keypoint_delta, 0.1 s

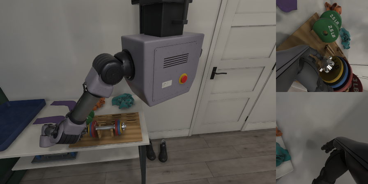R 107 358 1139, -6 97 22, -59 -21 78, 96, tips 15 -12 123, 26 105 124, 5 106 125, -16 106 122, -40 102 103. L -388 703 646, 98 8 18, 19 -64 -74, 51, tips 15 -1 124, 25 -92 126, 5 -43 74, -11 -40 66, -27 -38 59. Base. Camera 1590, -1 51 86, 100 2 0

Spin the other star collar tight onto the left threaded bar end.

R500500500t500500500i500500500r500500500 L499479511502497497499503504t500500500i501497499m500500500r500500500l500500500 B500500500
